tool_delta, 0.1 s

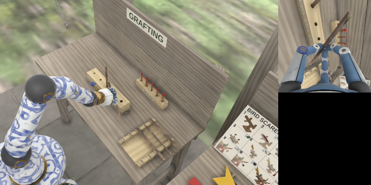R -88 1128 876, 38 70 61, 90 -44 -6, 7, tips 0 -15 147, 8 6 146, -9 5 145. Base. Camera 2067, 3 78 63, 100 -4 0

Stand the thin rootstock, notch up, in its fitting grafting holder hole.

R530487501491509513493t500510495i499493498m500496500
